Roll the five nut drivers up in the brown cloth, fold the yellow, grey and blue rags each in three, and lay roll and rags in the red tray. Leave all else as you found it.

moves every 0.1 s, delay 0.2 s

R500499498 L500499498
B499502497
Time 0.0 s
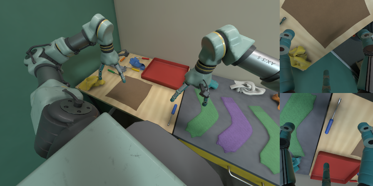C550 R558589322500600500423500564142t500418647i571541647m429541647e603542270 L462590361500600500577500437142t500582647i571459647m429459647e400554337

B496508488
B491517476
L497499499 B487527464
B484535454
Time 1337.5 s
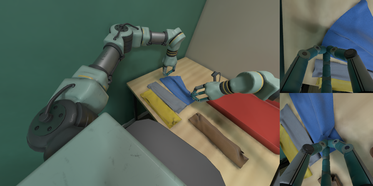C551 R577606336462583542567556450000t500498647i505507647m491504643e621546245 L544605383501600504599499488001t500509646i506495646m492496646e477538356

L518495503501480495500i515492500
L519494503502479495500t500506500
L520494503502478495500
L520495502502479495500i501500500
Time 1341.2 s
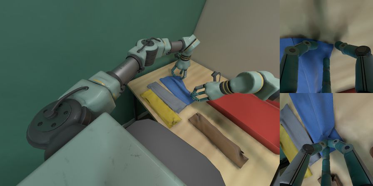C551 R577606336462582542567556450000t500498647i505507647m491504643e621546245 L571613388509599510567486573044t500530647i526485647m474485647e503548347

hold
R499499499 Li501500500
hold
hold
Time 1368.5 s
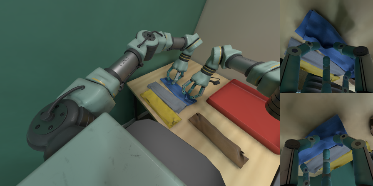C551 R572609339475596487441474423035t500474646i523513647m478513647e589540277 L553609368478596483593525525036t500526646i522487646m477487646e503541347

hold
R500499498
hold
hold
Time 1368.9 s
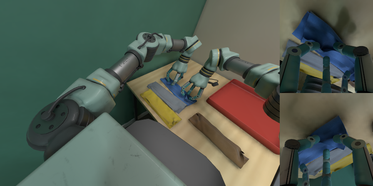C551 R572611339476596487441475423035t500474646i523513647m478513647e589542277 L554611368479596483594525525036t500526646i522487646m477487646e503543347

hold
hold
L499498498
R500498497 L499498497
hold
hold
R499499497
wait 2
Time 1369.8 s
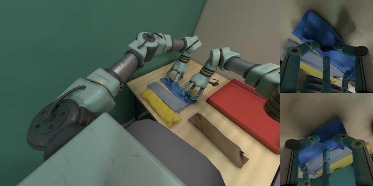C551 R572611339476596487441475423035t500474646i523513647m478513647e589542277 L554611367479596483594525525036t500526646i522487646m477487646e503542347

R498499496 L497499497
R496499495 L495499496
R494499494 L493499495
R492499494 L492499495
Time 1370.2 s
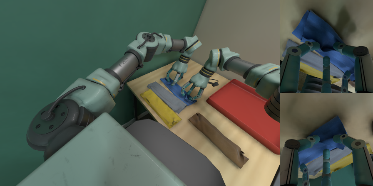C551 R571611339476596487441475423035t500474646i523513647m478513647e589542277 L553611367479596483594525525036t500526646i522487646m477487646e502542347

R491499493 L492499495
R491499493 L492499494
R492499493 L492499494
R493499493 L492498493
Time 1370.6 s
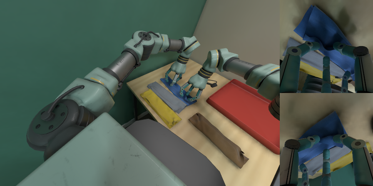C551 R569611337476596487441475423035t500474646i523513647m478513647e591541276 L551611366479596483594525525036t500526646i522487646m477487646e499542349

R492499493 L492498493
R492498493 L493498493
R492498493 L493498493
R492498492 L492498493
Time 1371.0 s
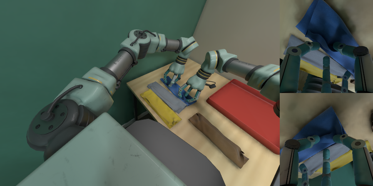C551 R566611335476596487441475423035t500474646i523513647m478513647e592540275 L548611364479596483594525525036t500526646i522487646m477487646e495541351

R492499492 L492498493
R492498493 L492498493
R492498493 L493498493
R492498493 L493498492
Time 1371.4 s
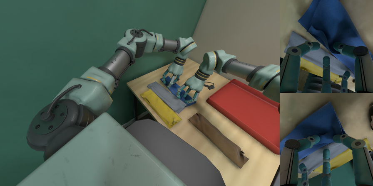C551 R563611333476596487441475423035t500474646i523513647m478513647e594540274 L545611362479596483594525525036t500526646i522487646m477487646e491541352

R492498493 L493498492
R493498493 L493498493
R494498494 L494498494
R495498495 L495498495
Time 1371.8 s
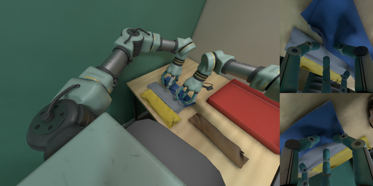C551 R560611331476596487441475423035t500474646i523513647m478513647e595539273 L543611360479596483593525525036t500526646i522487646m477487646e488540354

hold
hold
hold
R499495498 L499495498
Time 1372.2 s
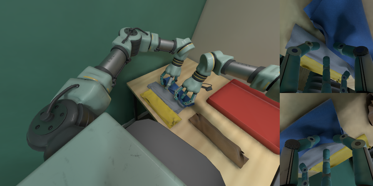C551 R559610331476596487441475423035t500474646i523513647m478513647e595539273 L541610359479596483594525525036t500526646i522487646m477487646e486540354

R499492497 L499491497
R499488497 L498487498
R500487496 L499486499
R502486496501501499500 L500486502501499499500
R504487494502502498500 L501487505502498499500
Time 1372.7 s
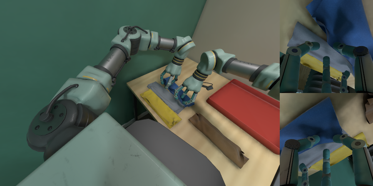C551 R558608330476596487441475423035t500474646i523513647m478513647e595537272 L541608359479596483594525525036t500526646i522487646m477487646e485539354

R508487492503503496500 L502488509502497498500
R511488490504504495500 L504488512503496498500
R514489490504505494500 L505489515503496497500
R515490490505505494500 L505489516504496497500
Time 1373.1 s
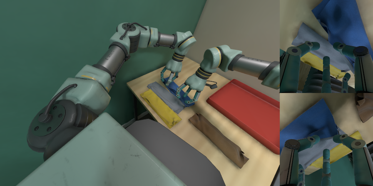C551 R560604328479597490439478424035t500474646i523513647m478513647e597534270 L542604362481597484593523528036t500526646i522487646m477487646e485536354

R515491490504505494500 L505490516504496497500
R514491490504504494500 L504490515504496498500
R514490490504504494500 L505490515504496498500
R513490490505504495500 L504490515503496497500
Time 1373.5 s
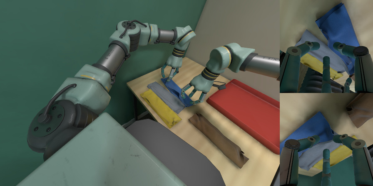C551 R566601326485599496433487427035t500474646i523513647m478513647e602529265 L544600368485598487592519534036t500526646i522487646m477487646e485535354

R512491491504504495500 L504491513503496497500
R509493492503503496500 L503492510503497498500
R505495495 L502495506502498499500
R502497497501501499500
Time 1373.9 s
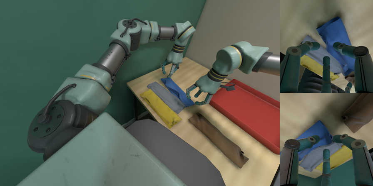C551 R571598323492600502428496430035t500474646i523513647m478513647e606525260 L545598374488599490591514539036t500526646i522487646m477487646e486533353

hold
hold
hold
R500501500t500505500i495497500m505497500 L499500495503496500500
R499504502499500499500 L499502493505491500500
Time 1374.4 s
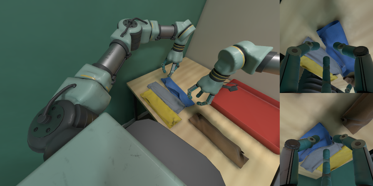C551 R572597322494600503428498431035t500474646i523513647m478513647e606523258 L546597375489599491591514540036t500526646i522487646m477487646e487533353

R499506504t500505500 L499503490507486499500
R498507505499500498500t500503499i495498498m504497498 L499504490508484499500
R498507506t500501500i499500500m501500500 L500505489509483499500
R498508506500500498500 L500505488510482500500
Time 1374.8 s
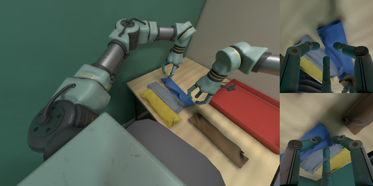C551 R571599324494600502428498431025t500480646i518510647m483510647e605524260 L546598373490599496585510551036t500526646i522487646m477487646e484533354

R499507506500500498500m499501501 L500505488510482500500
R498508505 L500505488510482500500
R498507505499500498500 L500505489509483500500
R498508505 L500505488509483499500
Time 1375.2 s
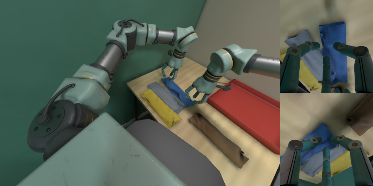C551 R571602326497600502428499431024t500480646i517510647m483510647e603526263 L546600370490599506572503569036t500526646i522487646m477487646e482534355

R498507506499500498500 L500505488509483499500
R499508506 L500506488509483499500
R498508504 L500507490507486500500
R499510502500500499500 L501508492505490500500
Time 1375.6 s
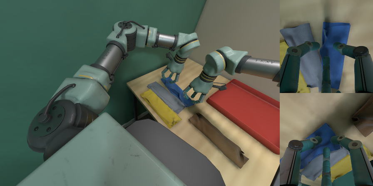C551 R570605329499600500428499431024t500480646i517510647m483510647e600528266 L546603367489598516556493583036t500526646i522487646m477487646e482535355

R499510500 L501509495503494500500
R500509500 L500509496
R500508499 L500509497
R500509499 L500509497
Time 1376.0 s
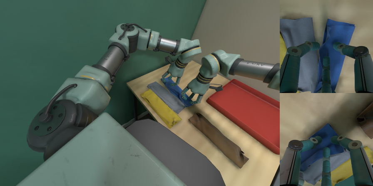C551 R570609330500600500428500431024t500480646i517510647m483510647e599530268 L546606364487597520545488588036t500526646i522487646m477487646e484537355

R500509498 L500509498
R500508499 L500508498
R500504499
L500501498
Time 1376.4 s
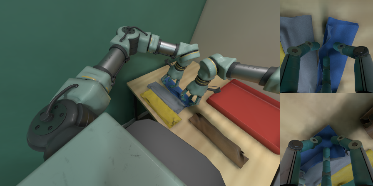C551 R570613330500600500427500431024t500480646i517510647m483510647e599533269 L546610364487597520545488589036t500526646i522487646m477487646e484539355

hold
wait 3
R501499499m499501500 L499499501
R502499499 L498499503
R503499500t500499501 L496499505
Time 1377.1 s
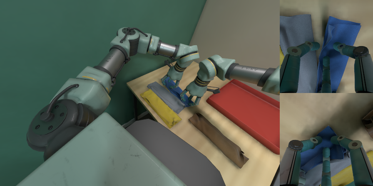C551 R570613330500600500428500431023t500480646i517510647m483510647e599533269 L546611364487597520545488588036t500526646i522487646m478487646e484540355

R503499500 L496499506
R503499500 L495498507
R503499500 L495498507
R503499500 L495498507
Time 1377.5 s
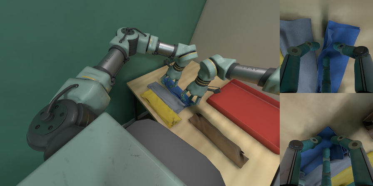C551 R571613331500600500428500431024t500480647i517510647m482510647e599534269 L545611366487597520545488588036t500526646i522487646m478487646e483540355

R503499501 L496499507
R503499501t500500499 L496499507
R504499501i500499500 L496499507
L495499507
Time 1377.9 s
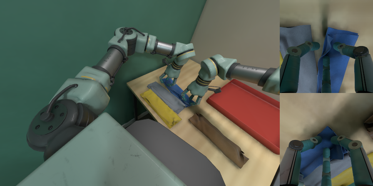C551 R572614331500600500427500431025t500480647i517510647m482510647e599534269 L543611369487597520545488588036t500526646i522487646m478487646e482540356

R503499500 L495498507
R503499500 L495498507
R503499500 L496498507
R503498500 L496498507
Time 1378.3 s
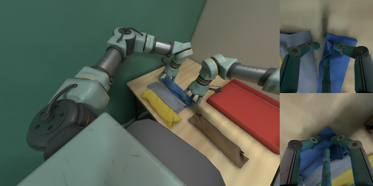C551 R573614332500600500427500431024t500480646i517510647m482510647e599534269 L542611372487597520545488588036t500526646i522487646m478487646e480540356

R503498500m500499500 L496498507
R503499500 L496498507
R503499500 L496499506
R503499500 L495499506
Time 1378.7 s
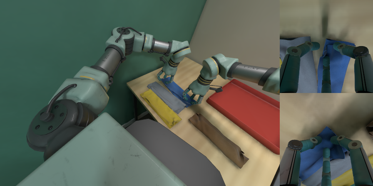C551 R574613332500600500428500431024t500480646i517510647m482510647e599534269 L540611375487597520545488588036t500526646i522487646m478487646e479540356

L495499507
R502499500 L495498507
R502499500 L496498507
R503499500 L496498507
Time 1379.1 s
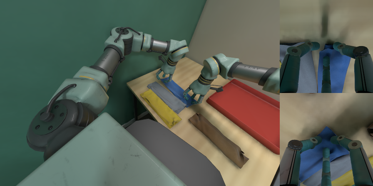C551 R575614333500600500427500431024t500480646i517510647m482510647e599534269 L538611378487597520545488588036t500526646i522487646m478487646e477540357

L495498507
R502499499 L495498507
R502498499i500501500 L495498507
R503498500 L496497506
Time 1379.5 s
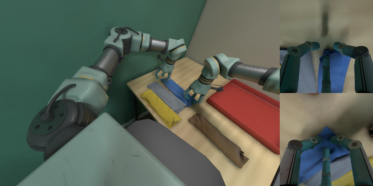C551 R576614333500600500428500431024t500480646i517510647m482510647e599535269 L537611381487597520545488588036t500526646i522487646m478487646e476540357

L496496506
Ri501500500 L497493505
R500498498 L498491504
R500497498 L499490502
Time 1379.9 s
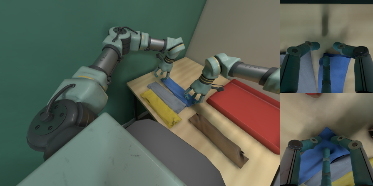C551 R577613334500600500427500431024t500480646i517511647m482510647e599535269 L535611384487597520545488588036t500526646i522487646m478487646e475540357

L499490501
R500497499 L499491501
L499492501
hold
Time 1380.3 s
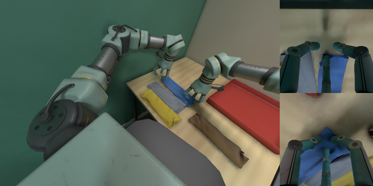C551 R577613334500600500428500431025t500480646i518510647m482510647e599534269 L535608385487597520545488588036t500526646i522487646m478487646e475539357

hold
L500498498
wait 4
L501498499
hold
hold
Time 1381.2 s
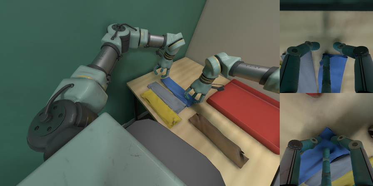C551 R577613334500600500428500431025t500480646i518510647m482510647e599534269 L535606386487597520545488588036t500526646i522487646m478487646e474538357

hold
R500497498500499500500 L501498498499505501500t500505500i504497500m496498500
R500494497 L503497498497511501500t500507500i506496500m494496500
R500492497500498500500 L505497497496517501500
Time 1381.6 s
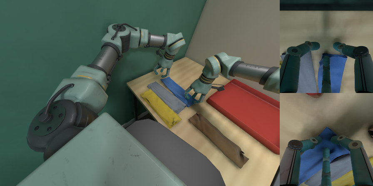C551 R577613334500600500428500431025t500480646i518510647m482510647e599534269 L535606386487597520545488588036t500526646i522487646m478487646e475538357

R500492497500498500500 L506497497495519500500
R500492497500497500500 L506497497495520500500
R500492497500497500500 L506496498494520500500i501500500
R500491497 L506496497495520501500
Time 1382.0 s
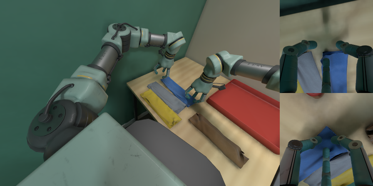C551 R577611333500600500429500429025t500480646i518510647m482510647e599533269 L537606385490598517562493578049t500533646i528484646m472483646e475537357

R500492497500498500500 L506497497495520501500
R500493496500497500500 L506497497495519501500
R500494495500495500500 L506498497495519500500
R500495493501493500500 L506499497495520499500
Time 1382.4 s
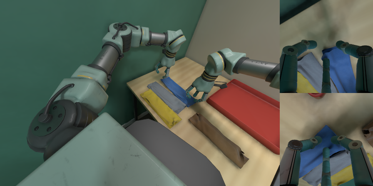C551 R577608333500600500431500427025t500480646i518510647m482510647e599531268 L539605385492599512580498560050t500533646i528484647m472483646e476537356

R500496491501492500500 L505500496495520499500
R500497489500491500500 L505500496496520499500
R500498488500491500500 L506500496496520498500
R500498488500491500500 L506500497496520498500
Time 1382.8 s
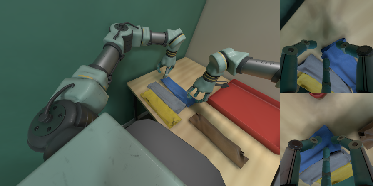C551 R577607331500600500438500422025t500480646i518510647m482510647e601530266 L541606384496600507592501539050t500533646i528484647m472483646e477537356

R500498489500491500500 L506500497496519498500
R500498490500491500500 L506500496496518499500
R500499491500492500500 L505501496496516499500
R500499493 L503500497498510499500
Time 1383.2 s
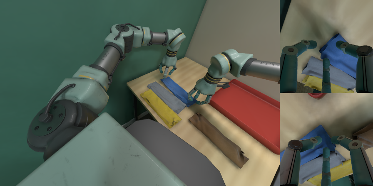C551 R577607327500600500447500415025t500480646i518510647m482510647e603529264 L544606383499600503599500515050t500533646i528484647m472483646e478538356

hold
R500498498 L500498499500501500500
hold
hold
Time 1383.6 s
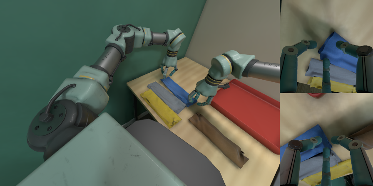C551 R577607325500600500452500412025t500480646i518510647m482510647e604528263 L545607382500600500600500503050t500533646i528484647m472483646e479538356

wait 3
Rt500491500i508504500m493505500
Rt500486500i512507500m488507500
hold
hold
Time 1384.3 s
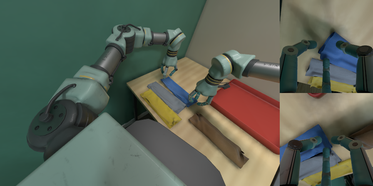C551 R577607326500600500452500412027t500478646i519511647m481510647e604528263 L545607383500600500600500503050t500533646i528484647m472483646e480538356

hold
Rm499501500
hold
hold
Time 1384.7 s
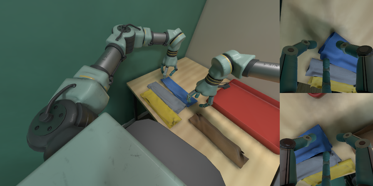C551 R577607326500600500452500412052t500466646i530517647m470517647e604528263 L545607383500600500600500503050t500533646i528484647m472483646e480538356

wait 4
R500501498 L500500498
R500503498 L499503498
R501505498 L499505498
R501506499 L499506499
R501506499 L500506499
R500507498 L500506499
